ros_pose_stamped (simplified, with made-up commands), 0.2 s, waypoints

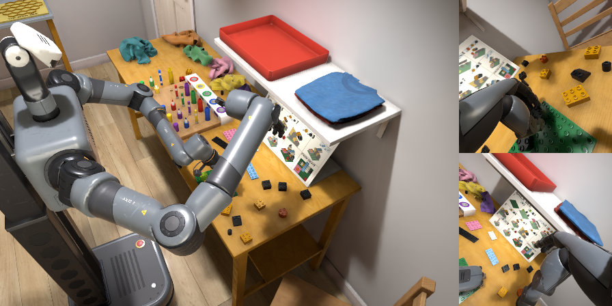R 603 -197 338, -1 1 -100, 96 30 0, 96, tips 17 -13 122, 29 106 123, 6 107 125, -18 107 121. L 529 -113 48, -1 1 -100, -90 43 1, 23, tips 17 -28 123, 25 -67 124, 6 -67 124, -13 -42 57. Base. Camera 194 -824 1045, 30 62 -72, 90 -43 1
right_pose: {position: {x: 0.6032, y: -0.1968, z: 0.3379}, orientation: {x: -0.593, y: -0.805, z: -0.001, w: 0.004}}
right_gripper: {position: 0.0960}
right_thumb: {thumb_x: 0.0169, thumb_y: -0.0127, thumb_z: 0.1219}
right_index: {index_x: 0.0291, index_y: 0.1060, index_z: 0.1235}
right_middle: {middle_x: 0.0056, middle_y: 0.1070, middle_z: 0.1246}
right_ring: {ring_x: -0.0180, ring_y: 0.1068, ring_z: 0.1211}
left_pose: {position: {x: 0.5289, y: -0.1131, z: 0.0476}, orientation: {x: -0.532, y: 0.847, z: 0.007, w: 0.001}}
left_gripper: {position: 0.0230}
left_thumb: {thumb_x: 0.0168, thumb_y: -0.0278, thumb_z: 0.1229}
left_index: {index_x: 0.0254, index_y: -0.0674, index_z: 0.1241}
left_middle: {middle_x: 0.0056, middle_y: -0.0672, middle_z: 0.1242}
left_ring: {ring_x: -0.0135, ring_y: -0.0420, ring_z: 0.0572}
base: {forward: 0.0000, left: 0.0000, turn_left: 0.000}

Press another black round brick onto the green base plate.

right_pose: {position: {x: 0.6030, y: -0.1962, z: 0.3385}, orientation: {x: -0.593, y: -0.805, z: -0.001, w: 0.004}}
right_thumb: {thumb_x: 0.0168, thumb_y: -0.0127, thumb_z: 0.1219}
left_pose: {position: {x: 0.5296, y: -0.1147, z: 0.0444}, orientation: {x: -0.527, y: 0.850, z: 0.001, w: -0.001}}
left_gripper: {position: 0.0084}
left_thumb: {thumb_x: 0.0198, thumb_y: -0.0538, thumb_z: 0.1138}
left_index: {index_x: 0.0245, index_y: -0.0533, index_z: 0.1200}
left_middle: {middle_x: 0.0056, middle_y: -0.0528, middle_z: 0.1188}
left_ring: {ring_x: -0.0133, ring_y: -0.0413, ring_z: 0.0577}
